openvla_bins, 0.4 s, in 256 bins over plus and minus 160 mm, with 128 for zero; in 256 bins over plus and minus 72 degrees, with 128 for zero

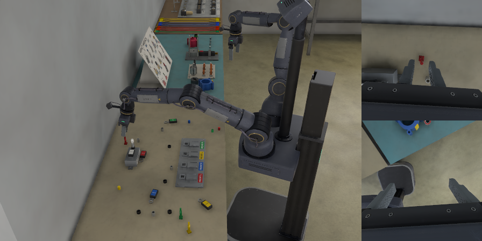R 318 -394 2200, 3 82 57, 43 -52 74, 110. L -285 58 1872, -17 80 58, 14 -56 81, 29. Base. Camera 1177, -3 -82 -57

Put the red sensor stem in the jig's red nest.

128 128 128 128 128 128 255 129 146 140 128 128 128 32 128 128 128
